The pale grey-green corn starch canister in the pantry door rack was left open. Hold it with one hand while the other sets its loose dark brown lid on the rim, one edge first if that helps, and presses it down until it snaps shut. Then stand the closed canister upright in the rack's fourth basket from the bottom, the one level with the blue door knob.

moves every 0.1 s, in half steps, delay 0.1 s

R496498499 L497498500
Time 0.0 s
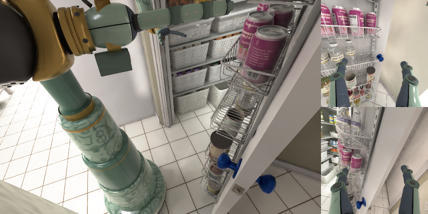C545 R506512301594508532533468411083t500451596i500549597e408524310 L506562403551511415415498448083t500550596i500451597e470496440

R490500503 L501498498500498500500
R483504510503500500500 L508496496500494500500
R466510522504500501500 L519494491500490500500
R449516535506500499500 L534492488502484501500
R432522545508500499500 L550490482503476500500
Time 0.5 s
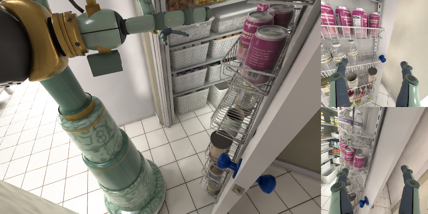C545 R501514304594508532533470410083t500450596i500549597e405526312 L510562402556511418418498444083t500550596i500451597e470496440

R421526553510500500500 L561490478503470500500
R416528557512502501500 L568490475503468500500
R414530559512502501500 L572490473502468501500
R415532551512500501500 L575494473502466501500
R413532540513500499500e410492545 L576496474502466501500
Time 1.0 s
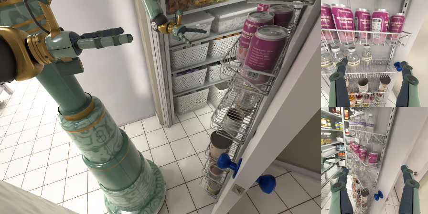C545 R481522319595505531532479408083t500450596i500549597e384531325 L528560396576513436436499423083t500550596i500451597e472497438

R411534524513500499500e411484536 L571498475503470500500
R408536507514500501500 L559500477503474500500
R408538490514500501500 L546502482500480500500
R408540477514502501500 L529500487500488500500
R413536473514502501500 L515500493500494500500
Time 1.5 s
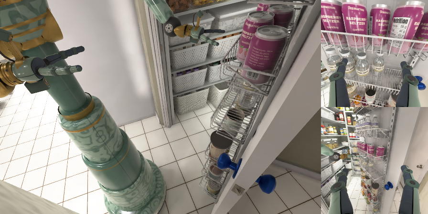C545 R457531321595502532532491406083t500450596i500549597e360526332 L545560391589514456456499410083t500550596i500451597e472505432

R422532477512500501500
R440524483510500500500
R461516486
R479508492503500500500
L498498499
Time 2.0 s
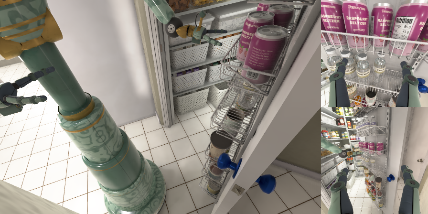C545 R441538317595500531531499405083t500450596i500549597e349521335 L546560391590514458457499410083t500550596i500451597e473506430

hold
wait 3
R497498498 L496496499
hold
L498498499501498498500
R497500500 L498498499
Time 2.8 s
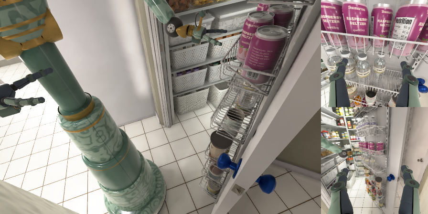C545 R441538316595500531531500405083t500450596i500549597e349521335 L546560391589514457457499410083t500550596i500451597e472506431

L498498499500500500500
hold
R498502499 L498500499
R498506499e502508504 L498504499e499506502
R497512498e502516504 L496512499e496516502
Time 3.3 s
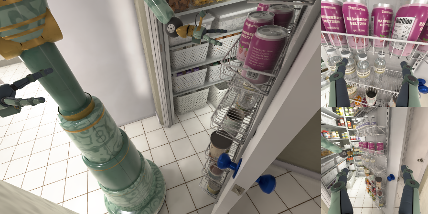C545 R441538317595500531531500405083t500450596i500549597e349521335 L546560391590514458458500409083t500550596i500451597e472507430

R497518498e500522503 L497518500e493524502
R498526499e500528500 L498524499e493530500
R498532499e500534500 L498532499e493538500
R498538499e499540502 L498538499e494544501
R498544499e500544503 L498544499e496548499
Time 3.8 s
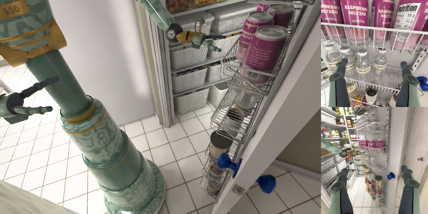C545 R441545316595500531531500405083t500450596i500549597e349527335 L546566391590513458458500409083t500550596i500451597e471514430

R498550499e503546502 L498548499e495550496
R497554498e505546504 L498552499e496552492
R497550498e503544502 L498550499e498550493
R497544500e502542501 L498544499e497546498
R497540500e500542500 L498538499e496542502
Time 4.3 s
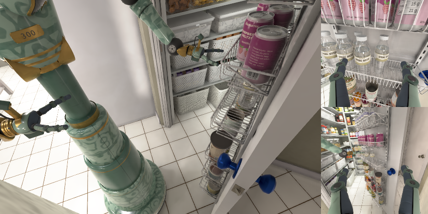C545 R441558316595500531531499405083t500450596i500549597e350539336 L546580391590514458458500409083t500550596i500451597e470527429

R498540499e500542500 L497538500e496542502
R498542499e500542500 L497540500e497544500
R498542499e500542500 L498542499e498544499
R498540499e499542502 L498540499e497544500
R498542499e499542502 L498540499e497544500
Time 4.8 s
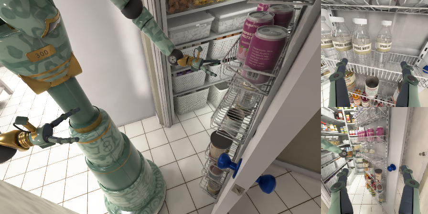C545 R441569316595500531531500405083t500450596i500549597e350550336 L546591391590513458458500409083t500550596i500451597e469539429

R497542500e499542502 L498540499e497544500
R497542500e500542500 L498542499e498544499
R498540499e500542500 L498542499e497544500
R498544499e502544501 L498544499e498546499
R498544499e500544500 L498542499e497544500
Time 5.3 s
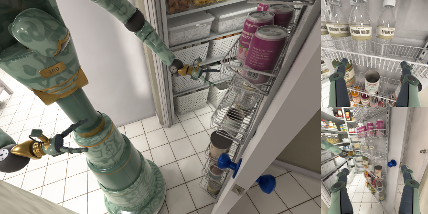C545 R441580317595500531531500405083t500450596i500549597e350562336 L546602391590514458458500409083t500550596i500451597e469551429

R498544499e500544500 L498542499e497544500
R498542499e500542500 L497542500e497544500
R498540499e500542500 L497540500e497544500
R498544499e502542501 L498542499e498544499
R498544499e502542501 L498542499e498544499
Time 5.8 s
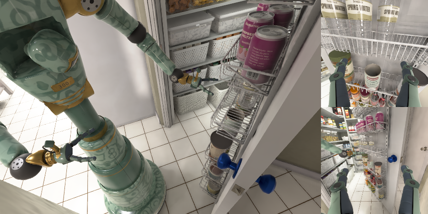C545 R441592316595500531531500405083t500450596i500549597e350573336 L546614391590514458458500409083t500550596i500451597e468563429

R498540499e500540500 L498540499e497542500
R497542500e500540500 L498540499e498542499
R497542500502500501500e500540500 L498540499e498542499
R498538499e500540500 L498538499e497542500
R498540499e500540500 L498540499e497542500
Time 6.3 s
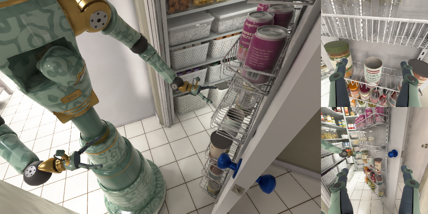C545 R441604317595500531531500405083t500450596i500549597e350584337 L546625391590513458458500409083t500550596i500451597e468574428

R498544499e502542501 L497542500e498542499
R498540499e500540500 L497540500e499540502
R498538499e500540500 L498538499e499540502
R497542500e500540500 L500540500e498542499
R497542500e500540500 L500540500502500501500e498544499
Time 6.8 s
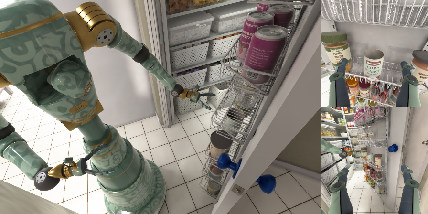C545 R441614316595500531531500405083t500450596i500549597e350595337 L546636390590513458458500409083t500550596i500451597e468585428

R498540499e500540500 L498540499e498542499
R498540499e502540501 L497540500e498542499
R498540499e502540501 L497538500e498542499
R498540499e500540500 L498538499e498542499
R498538499e500540500 L498538499e498542499
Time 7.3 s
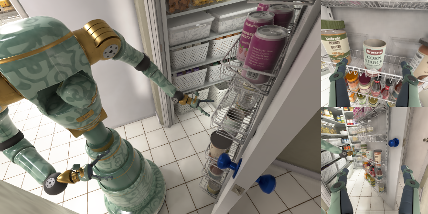C545 R441626316595500531531500405083t500450596i500549597e351606337 L546647391590514458458500409083t500550596i500451597e467596428

R498538499e500540500 L498538499e498542499
R497536500e500540500 L498536499e497540500
R499532502e496538499 L498530499e495540504
R498526499e497532498 L499524502e495534504
R498518499e498522499 L498516499e497524500
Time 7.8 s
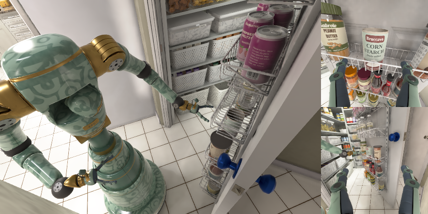C545 R441636316595500531531500405083t500450596i500549597e350616337 L546657390590514458458500409083t500550596i500451597e466607428

R498510499e502512501 L498510499e498514499
Re502504501
hold
hold
hold
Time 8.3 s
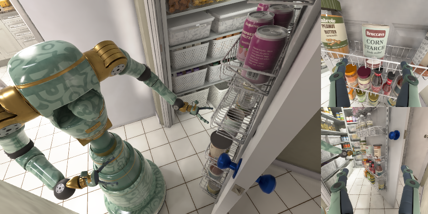C545 R441638316595500531531500405083t500450596i500549597e350619337 L546660390590514458458500409083t500550596i500451597e465611428

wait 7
Lt500504498i500496498
Lt500512493i500488493
Lt500519487i500481487
Lt500518485i500480485
Lt500512489
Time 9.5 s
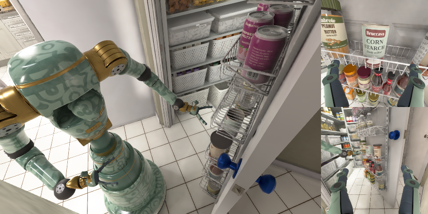C545 R441638316595500531531500405083t500450596i500549597e350619337 L546660390590514458458500409083t500565587i500437589e466611428

hold
hold
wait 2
Rt500496498i500504498
Rt500488493i500513493
Rt500481487i500520487
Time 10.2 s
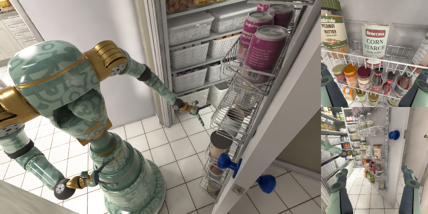C545 R441638316595500531531500405083t500448595i500551596e350619337 L546660390590514458458500409083t500573579i500427580e466611428

Rt500481485i500519485
hold
Ri500506494
hold
hold
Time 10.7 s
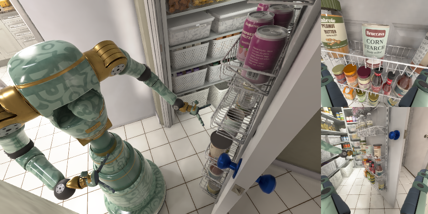C545 R441638316595500531531500405083t500427579i500571582e350619337 L546660390590514458458500409083t500573579i500427580e466611428

L509500494500500497500t500497503i500506505
L523502489498500496500t500494506i500503504
L543506479496500495500t500490509i500515512
L559510471496500492500t500497503i500505504
L567508467496500492500
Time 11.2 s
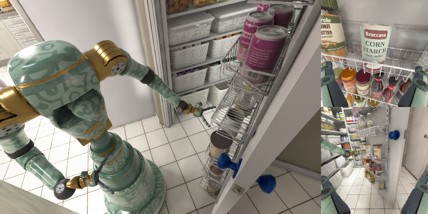C545 R441638316595500531531500405083t500427579i500573580e350619337 L552661387590511458458500409083t500566586i500436588e470612424

L565506469498498493500t500501498i500500499
L559504471
L551504475t500499500
L541500481t500498502i500502501
L531500485t500489507i500520509
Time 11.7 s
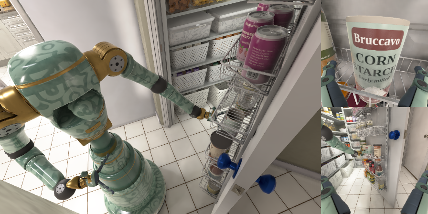C545 R441638316595500531531500405083t500427579i500573580e350619337 L568663380591506458458500409083t500566585i500437588e484616408

L520500490t500497502i500499500
L512498494i500495497
hold
hold
hold
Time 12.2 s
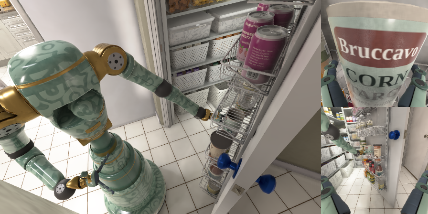C545 R441638316595500531531500405083t500427579i500573580e350619337 L573663378591507458458500409083t500562588i500438589e490615399

hold
Lt500495504i500506504
Lt500489508i500512508
Lt500489508i500512508
Lt500488505i500512505
Lt500489502i500513502
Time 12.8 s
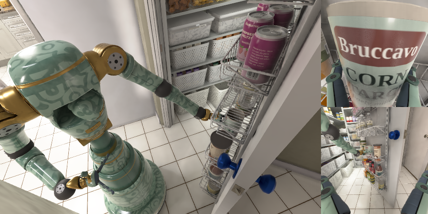C545 R441638316595500531531500405083t500427579i500573580e350619337 L573663378591507458458500409083t500552595i500447595e490615399

Lt500501499i500512501
Lt500508497i500512500
Lt500505499i500503501
Lt500495502i500509502
Lt500487504i500515502
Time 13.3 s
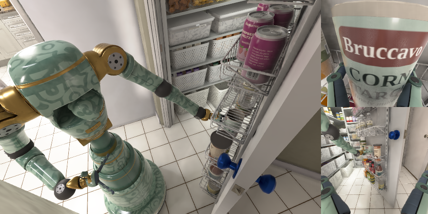C545 R441638316595500531531500405083t500427579i500573580e350619337 L573663378591507458458500409080t500552595i500461597e490615399

Lt500488504i500519501
Lt500487503i500522498
Lt500485504i500522498
hold
Li500520499
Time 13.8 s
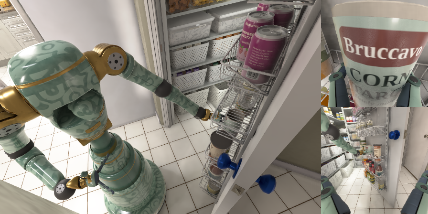C545 R441638316595500531531500405083t500427579i500573580e350619337 L573663378591507458458500409072t500547597i500465597e490615399

Rt500503503i500495504 L497496500
R499500502498500499500t500505504 L497490500
Rt500510508i500491507 L497478500
Rt500506506 L499460502
R499498502t500504503i500496503 L497444500
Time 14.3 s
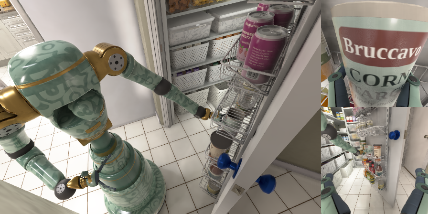C545 R441638316595500531531500405083t500434586i500565587e350619337 L573661378591507459458500409072t500547597i500464597e488615403

Rt500501500i500497502 L497438500500502500500
L494440501
Rt500502501i500486507 L484456505
Rt500502502i500499500 L471474513t500487503
Rt500509506i500487506 L451488523
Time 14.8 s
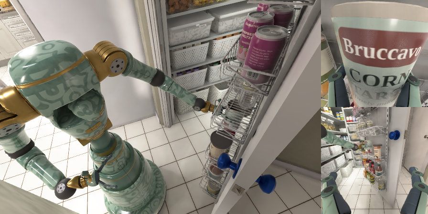C545 R441638317595500531531500405083t500437588i500556592e351619337 L571648379590507458458500409072t500547597i500464597e483612416

Rt500501501i500506497 L433494530
L422496535
L419496535
L419496522498506499500
L422498505500512500500
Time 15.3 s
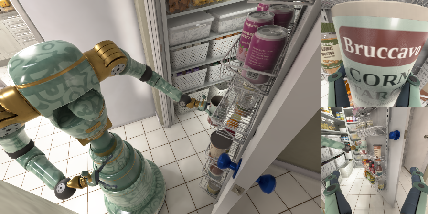C545 R441638317595500531531500405083t500439589i500560590e351619337 L552647387590507457457500410072t500547597i500463597e467611427

R498500499 L426498473500520500500
L428498447500528500500
L431498429500534500500
L431498422500536500500
L433496419500536500500
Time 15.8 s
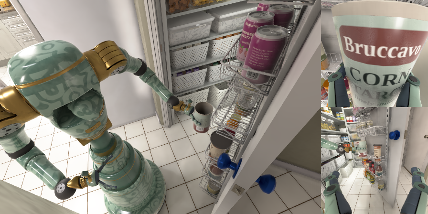C545 R441638317595500531531500405083t500439589i500561590e351620337 L533647376578507438438500422072t500547597i500463597e461606434

L433496419500538500500
L432498420500538500500
L432498420500538500500
L432498420500536500500t500488503i500522499
L434498421500536500500
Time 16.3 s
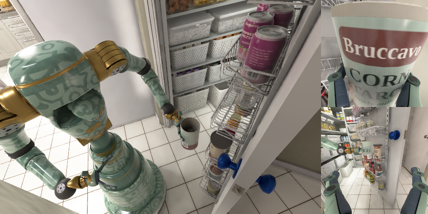C545 R441638317595500531531500405083t500439589i500561590e351620337 L515647354553507415415500447072t500547597i500463597e466605433

L432496430500538500500
L430496441500538500500
L429496455500536500500
L429496465500536500500
L428494469500538500500
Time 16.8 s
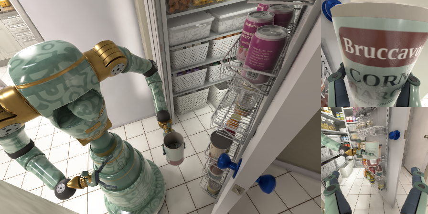C545 R441638317595500531531500405083t500439589i500561590e351620337 L497646337522507403402500478073t500547597i500464597e474606429

L427496471500538500500
L427496471500536500500
L425496470500536500500
L427496468501538498500
L428496469501538498500
